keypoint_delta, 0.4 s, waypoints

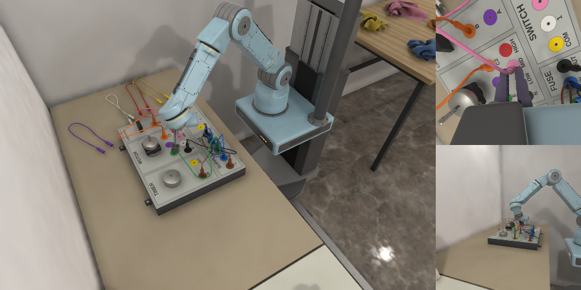R -165 816 820, -13 85 51, 97 0 24, 10. Base. Camera 918, -1 74 67, 100 2 0

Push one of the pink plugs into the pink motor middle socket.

R500509499511499503491499498 B500500500
